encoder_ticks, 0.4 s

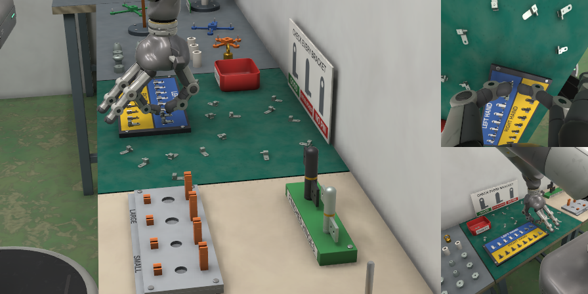R joints -37 56 -59 119 49 59 84, 496 -98 826, -5 -2 -100, -95 -31 6, 9, tips 0 -17 158, 30 124 157, 0 15 160, -30 124 157. Torso joints 758. Camera 521 -1571 1446, 6 90 -43, 100 -8 -2
1627,2687,1371,3405,2602,2722,3001,9,0,-17,158,30,124,157,0,15,160,-30,124,157,758

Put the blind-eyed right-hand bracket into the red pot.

1822,2666,1448,3338,2554,2653,2671,9,0,-17,158,30,125,157,0,15,160,-30,125,157,758
